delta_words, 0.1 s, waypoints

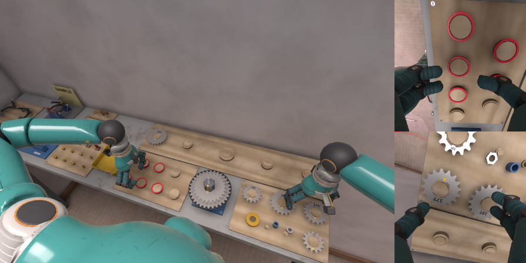R 261 687 303, -3 100 2, -100 -3 -1, 90, tips 0 -54 145, 12 53 147, -12 53 147. L -288 697 432, 1 100 -1, 37 0 93, 45, tips 0 31 129, 12 -31 130, -12 -30 130. Base. Camera 749, -8 74 66, 99 10 0

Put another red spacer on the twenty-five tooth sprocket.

R right 1 away 1 tipaway 0 open 1t500500500i500500500m500500500 L right 1 up 1 away 1 tipaway 0 open 1t500500500i500500500m500499500 B500538500
